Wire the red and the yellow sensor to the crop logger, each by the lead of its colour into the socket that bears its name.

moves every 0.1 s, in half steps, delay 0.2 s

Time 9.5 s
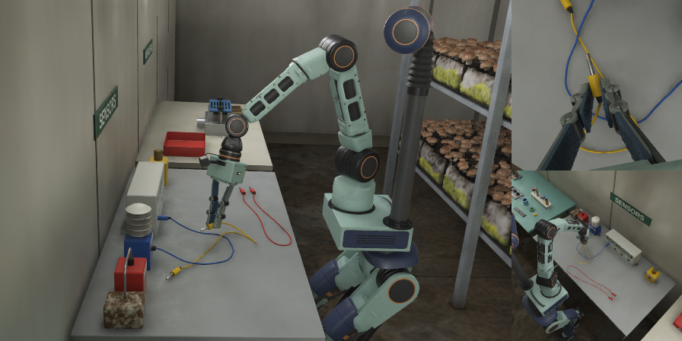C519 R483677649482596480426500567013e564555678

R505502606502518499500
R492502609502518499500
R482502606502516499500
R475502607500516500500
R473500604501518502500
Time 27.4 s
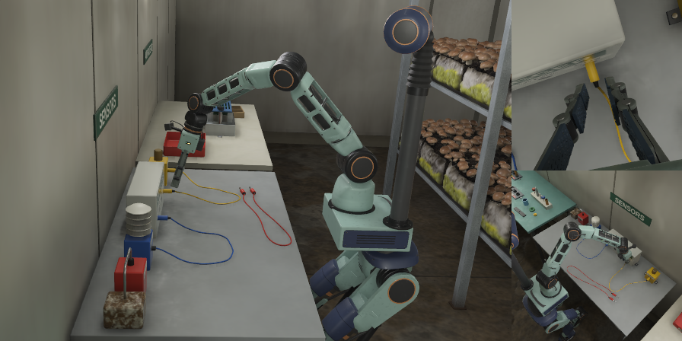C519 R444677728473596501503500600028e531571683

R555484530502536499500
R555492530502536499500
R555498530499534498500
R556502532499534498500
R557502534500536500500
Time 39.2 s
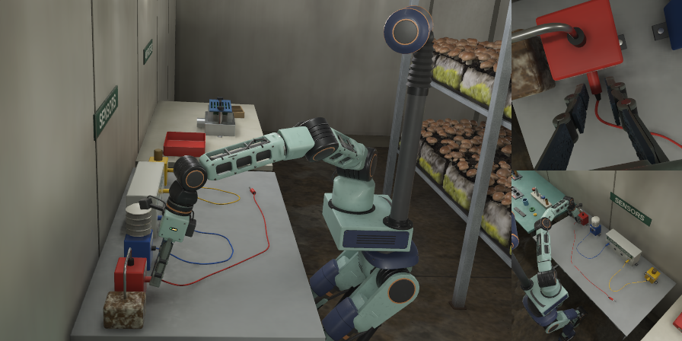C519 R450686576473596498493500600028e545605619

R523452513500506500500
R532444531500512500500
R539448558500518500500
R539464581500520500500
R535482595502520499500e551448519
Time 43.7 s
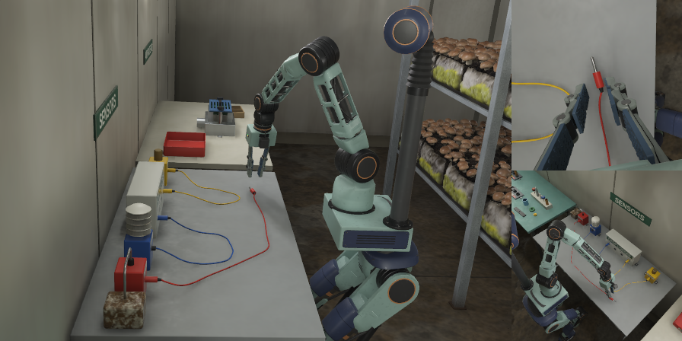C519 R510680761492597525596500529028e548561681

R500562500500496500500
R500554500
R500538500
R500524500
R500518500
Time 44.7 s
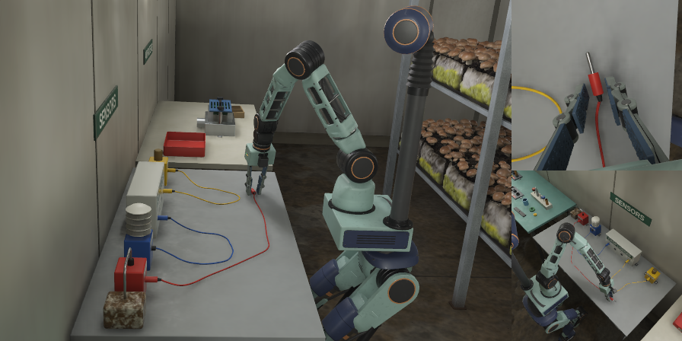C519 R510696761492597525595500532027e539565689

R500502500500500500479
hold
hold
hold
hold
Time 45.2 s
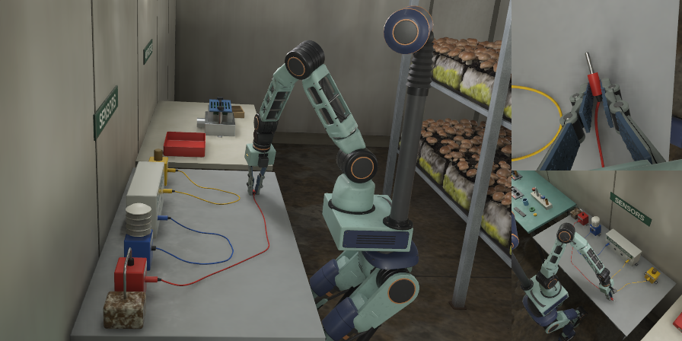C519 R510696761492597525595500532014e539565689

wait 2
R500488500
R500474500e512494483
R499454498500492500500e528484480
R494438492500482500500e548474480
R483430472500472500500
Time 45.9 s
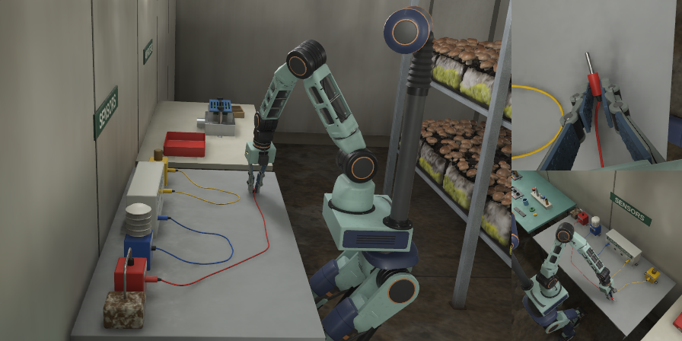C519 R510692761492597524594500533013e543563686

R471436451500466500500
R461460432500464500500
R454484419500464500500
R449496413500462500500
R449500413500462500500
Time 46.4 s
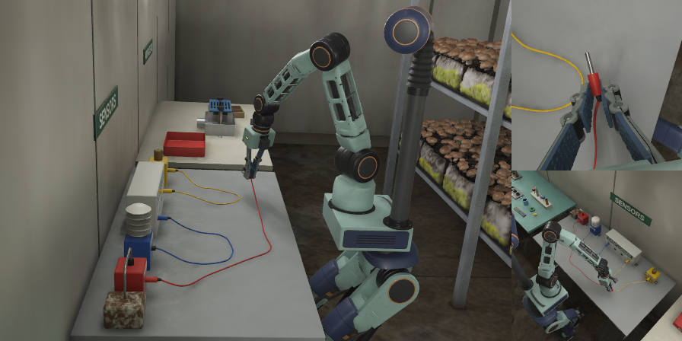C519 R502677749484596521581500559013e559556681

R449502413500462500500
R450502415498462501500
R450500415497462500500
R450500415497464500500e492504483
R451502413498464501500
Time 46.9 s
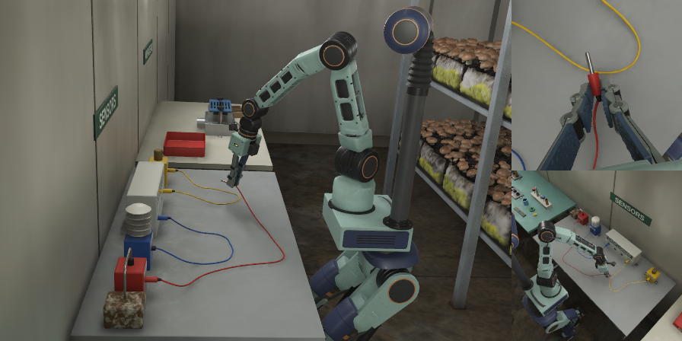C519 R488678725478596515554499584013e562556678

R450504412500462500500
R448506419500462500500
R442512421498464501500
R441518426498464501500
R442524434498464501500
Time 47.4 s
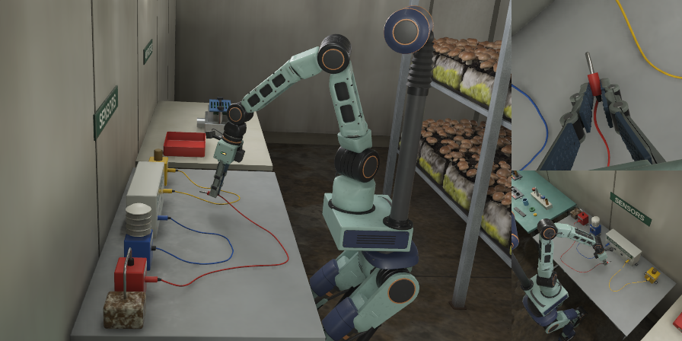C519 R474679702475597507522499598013e556558673

R449524449498470501500
R457520462498478501500
R470514475498486501500
R482510487
R493504495
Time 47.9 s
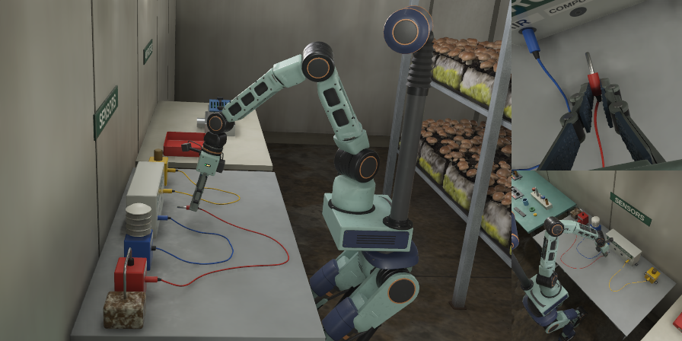C519 R460685687475597499495500600013e545564670

hold
hold
hold
R489500509500498500500
R475500517
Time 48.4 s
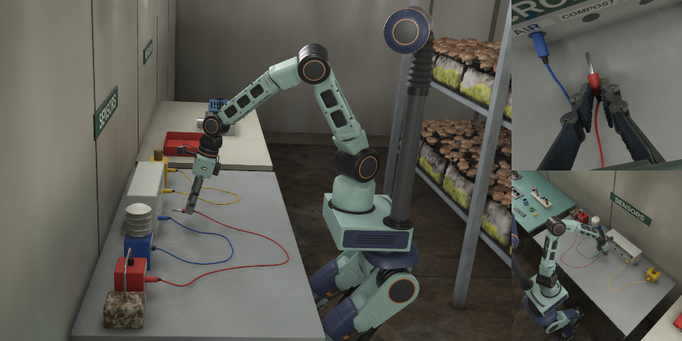C519 R459686686474597498494500600013e544564670

R468500518
R466500515
R471500508
R474500503
R476498499
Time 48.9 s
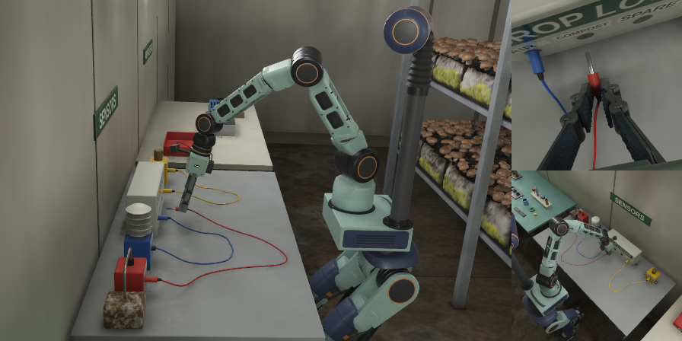C519 R452686690475597498493500600013e538568671

R479500499
R476500499e484514490
R470498498
R468496498
R465496497
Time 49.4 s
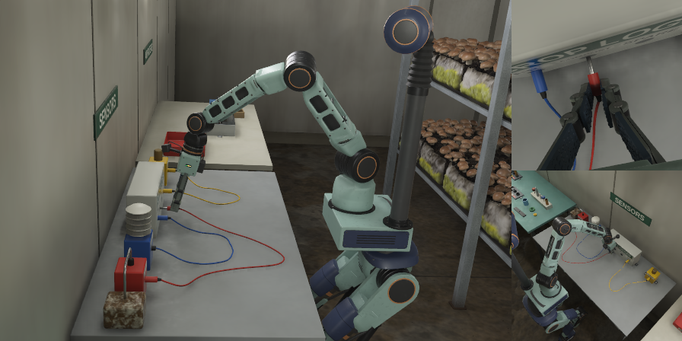C519 R445686689475597498492500600014e534572669

R463496499
R460496498
R470496498
hold
hold
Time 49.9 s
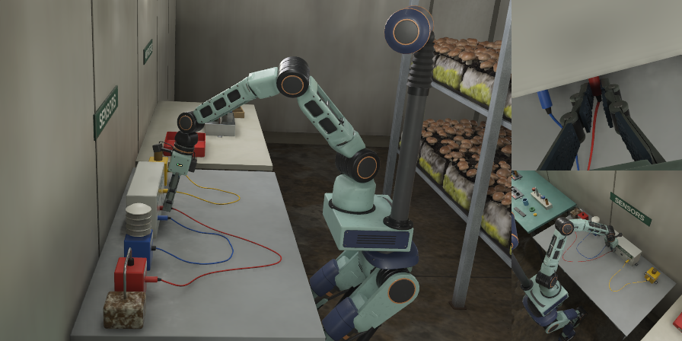C519 R441686689477597498492500600014e530575669

R484496500
R493498501
R498498501
R503498500
hold
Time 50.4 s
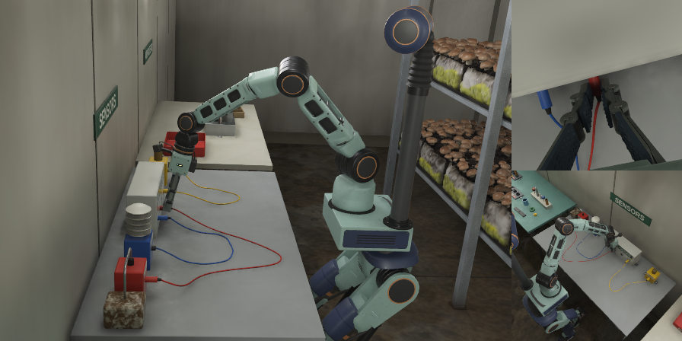C519 R441686689476597498492500600013e531574669

R503498500
hold
hold
R503496500501500502514
hold
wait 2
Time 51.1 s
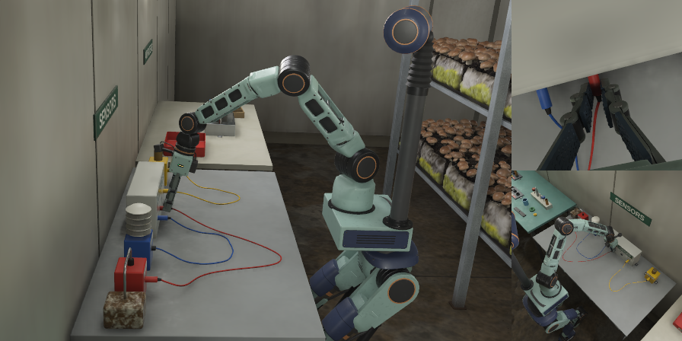C519 R441686689474597499492499600018e532573669

R500502500
hold
R503496500
R506486501
R511470501
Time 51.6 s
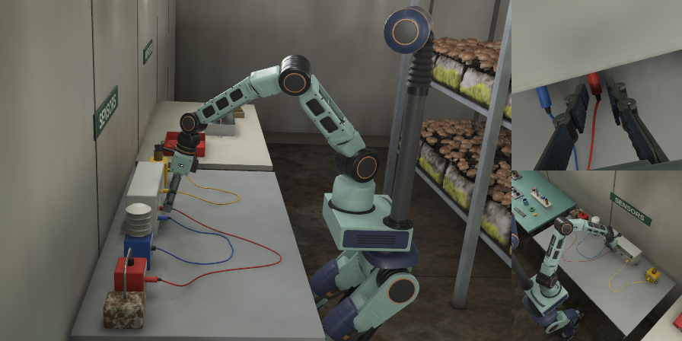C519 R441685689474597499493499600028e532573669

R518454501
R530440502500500500508
R541426503
R554424503499502498520
R563428506
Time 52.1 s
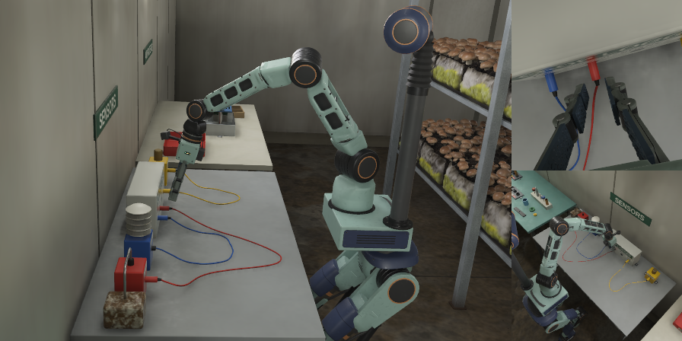C519 R448671689474596499492499600033e543565671

R567432508500500500515
R569434506
R562444504500500497514
R549456504500500497500
R534470504500500497504
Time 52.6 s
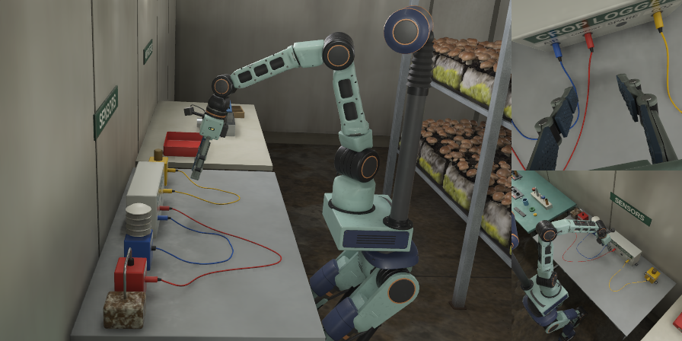C519 R466653691473596498493500600066e566554680

R521480501
R510492500
R503498500
hold
hold
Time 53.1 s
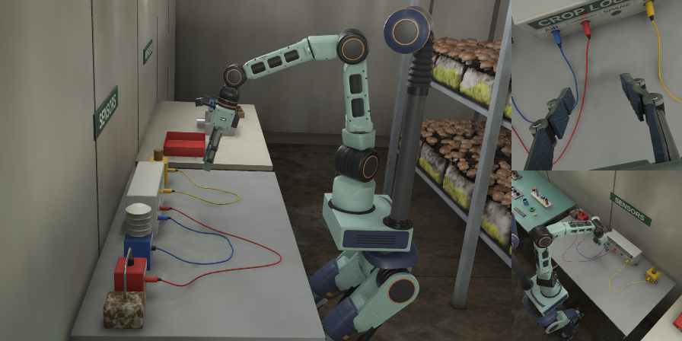C519 R471648691474597498493500600070e572552685

R500500500
hold
hold
hold
hold
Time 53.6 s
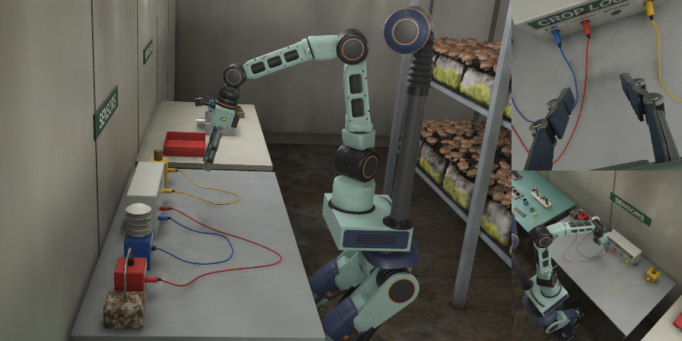C519 R471648691474597498493500600070e572553685

hold
hold
hold
hold
hold
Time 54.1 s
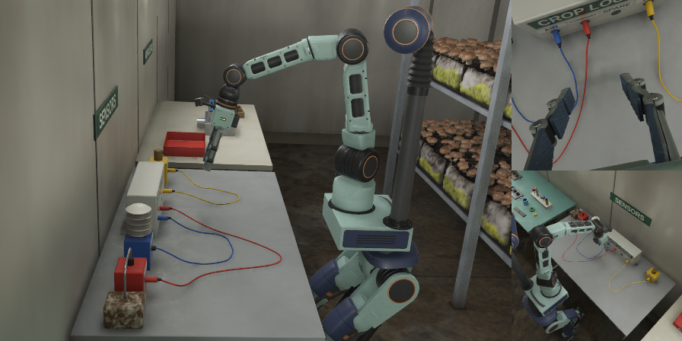C519 R471648691474597498493500600070e572553685

done
